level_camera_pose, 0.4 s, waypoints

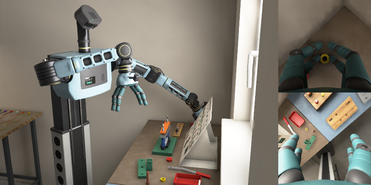R -46 389 1239, 9 98 -15, -84 0 -54, 112, tips 19 -66 131, 19 66 131, -19 66 131, -19 -66 131. L 430 776 2027, 46 85 26, 50 -1 -87, 11, tips 19 15 130, 19 -13 130, -19 -17 131, -19 18 131. Base. Camera 1581, 0 26 96, 100 2 0
R488597560509598485416500446112t500500500i500500500m500500500r500500500 L607694757546585526550499413011t500500500i500500500m500500500r500500500 B500500500

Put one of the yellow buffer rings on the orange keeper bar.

R489597560 L599685752545585528554500416000t500495498i500508497m500513495r500486494
